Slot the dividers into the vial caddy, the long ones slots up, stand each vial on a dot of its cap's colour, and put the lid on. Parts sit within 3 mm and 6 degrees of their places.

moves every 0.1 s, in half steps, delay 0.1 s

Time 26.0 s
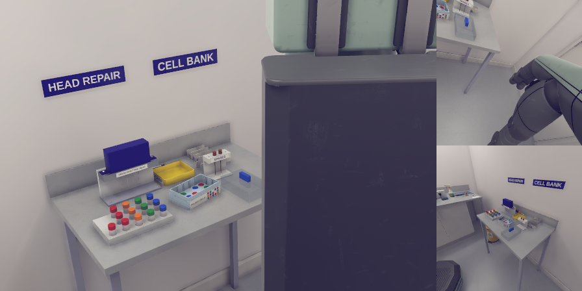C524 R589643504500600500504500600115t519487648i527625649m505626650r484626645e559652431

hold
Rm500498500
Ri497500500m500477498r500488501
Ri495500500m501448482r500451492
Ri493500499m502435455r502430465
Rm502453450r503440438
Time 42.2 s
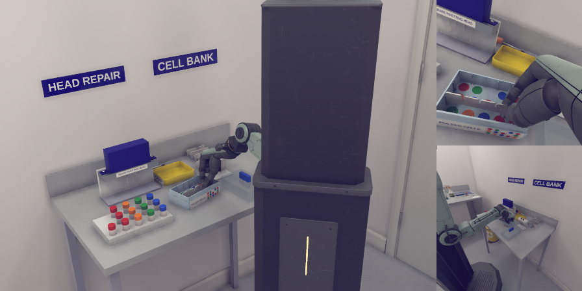C524 R480698610471595486444495583000t520549648i523564650m508554576r487552568e563659524

hold
hold
Rt502508497i501492497
R500498500t500503499i500497499
Rt500499500i500501500
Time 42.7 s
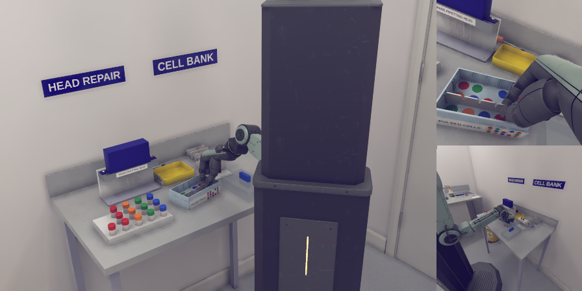C524 R480699610471595486444495583000t520549648i523565650m508554576r487552568e563659524

hold
Rt500499500i500501500
R498500501i500501500
R498496501t501498500i500502500
R500492500t501498500i500502500
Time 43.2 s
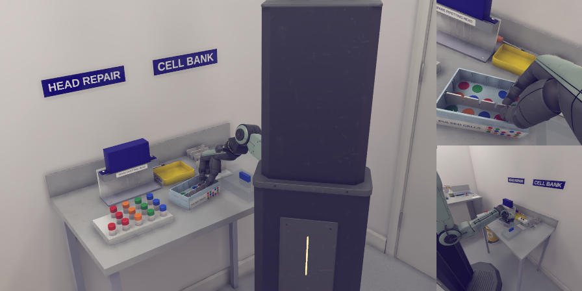C524 R480699611471595486444495583000t520547648i523567650m508554576r487552568e563659524

R500486500i500501500
R500480500t500498500i500501500m500499503r500499503
R498466501t499498500i499501500m500497505r500497507
R492460507m500499509r500497508
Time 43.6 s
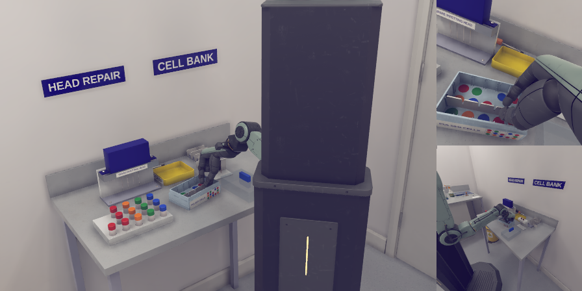C524 R480696611471595486444495583000t521545648i523568650m508554576r487551568e563659524

R477472522502502496500i499501500m500500508r500498508
R457488539503502495500m500500505
R437496562505504493500t500499500i500501500m500499504r500500503
R426498580506506492500m500500503
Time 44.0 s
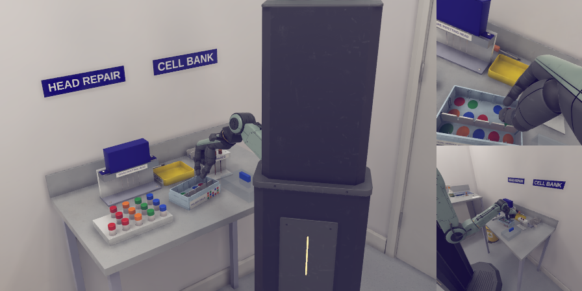C524 R475690615473595488445495583000t520543648i522569650m508552586r487548578e558659531

R428498588509508492500r500500501
R441498591511508491500m499501502
R464498590511508491500
R488498587511510491500
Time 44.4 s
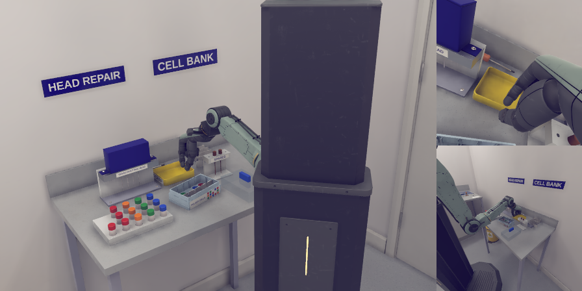C524 R460690634479598494449494586000t520542648i522570650m508552589r487548579e544656549

R515500585511510491500
R537498582511508491500
R562500581509508489500
R580500577508508491500
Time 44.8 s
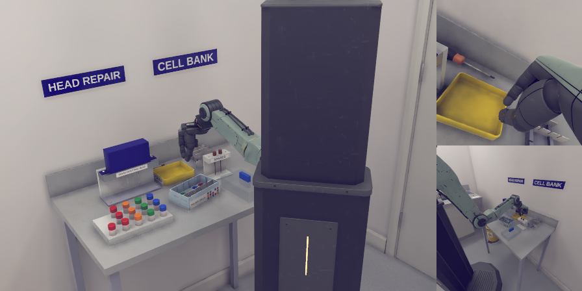C524 R462690654486599502453492588000t520542648i522570650m507552590r487548580e538652560

R587500570509508492500
R584504560509508492500
R562514541
R538524523505502496500
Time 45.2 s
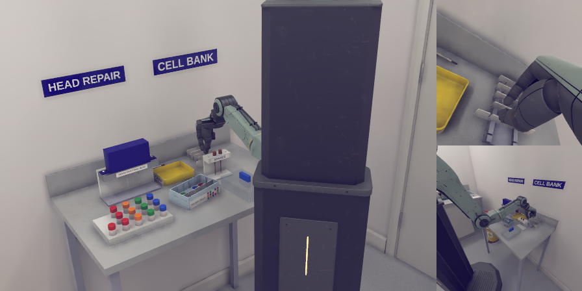C524 R480690669493599508458490590000t520542648i522570650m507552590r487548580e541652564

R516526510
R505520503
R500510500
hold
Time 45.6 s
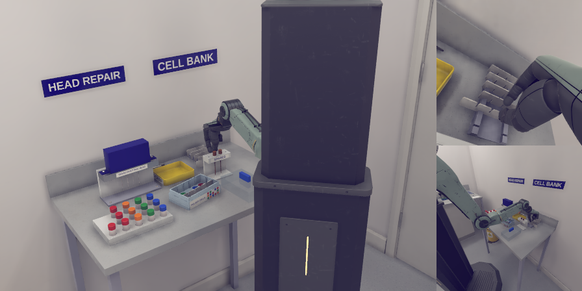C524 R486695673494599510459489590000t520542648i522570650m507552590r487548580e543652565

hold
hold
R500504500
R502510499
R502518499
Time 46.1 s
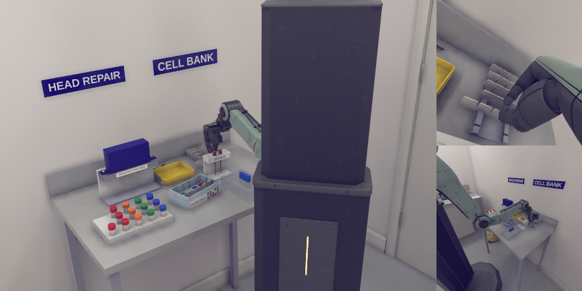C524 R486696673494599510459488590000t520542648i522570650m507552590r487548580e543652565

R500524500
R500520500
R500512500
hold
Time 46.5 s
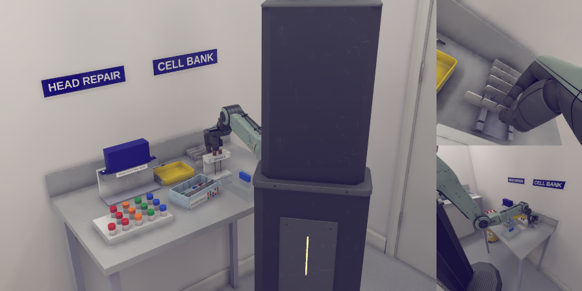C524 R486700673494599510459489590000t520542648i522570650m507552590r487548580e543652564

hold
hold
R499502498t500503500i500497500
R499504498t500504500i500496500
R500502500499502498500t500504500i500496500
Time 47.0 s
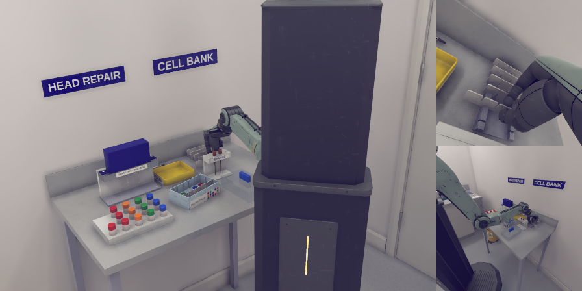C524 R486701673494599510459489590000t520543648i522570650m507552590r487548580e543652564

R500500500t500504500i501495500
R500500500500500500500t500504500i501496500
R502500499i500497500
R502494499t500503499i500496499m500500499
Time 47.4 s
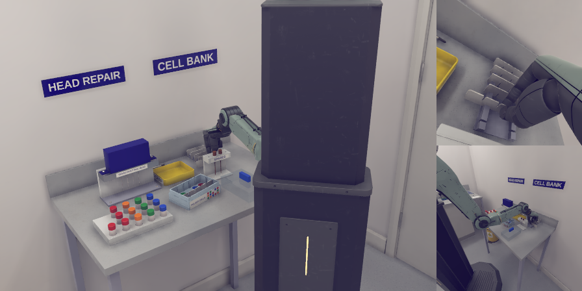C524 R486701672495599510459489591000t520547649i522565651m507552590r487548580e543652564

R500486500t500507497i501491496m501500496r500500497
R500470500t501512495i502487494r500500496
R500454500i502489495m500500496
R499446496i502488496m500500496r500500496
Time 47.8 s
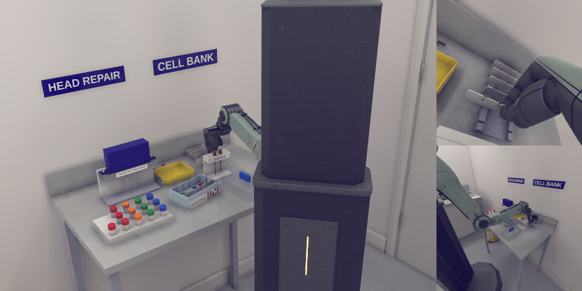C524 R486698672495599510459489591000t520548648i522564650m508552587r487548577e543652564

R497444487500498500500m500500496
R490444464498496501500m500500496r500500497
R483444438497494503500m500500496r500501497
R476444415497492503500
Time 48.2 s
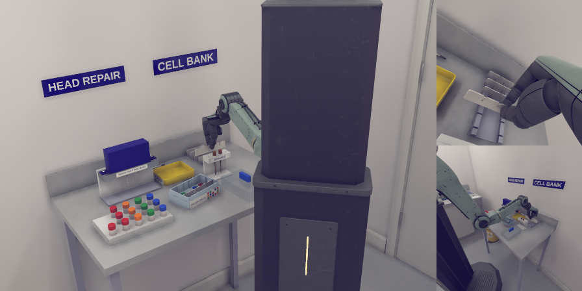C524 R485685668494599510458489590000t519548648i522564650m508553582r487548573e543652563

R471444396497490503500m500500497r500501497
R470446386497488503500m500501497r500501497
R469446384496488501500
R469448384496488501500
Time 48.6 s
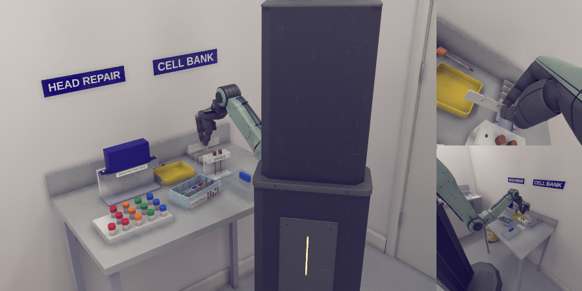C524 R479673647491599508452488587000t519548648i522563650m508553578r487550569e545656552

R467452386494488502500m500501499r499502499
R470466391494490502500
R472480400495490504500
R479498420497492503500
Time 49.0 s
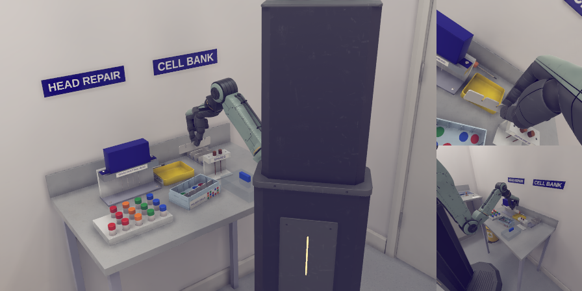C524 R472663622490599506446489583000t519548648i522563650m508554576r486552568e547657544

R485514446496494501500
R491536471
R496554490
R499564498
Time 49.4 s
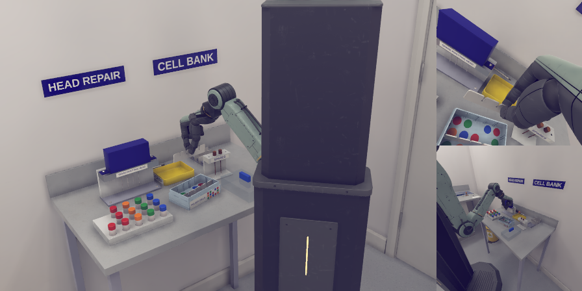C524 R469666609488599504442490581000t519548648i522563650m508554576r486552567e551658538

R500566500
R500564500t502512497
R502558499
R500538500
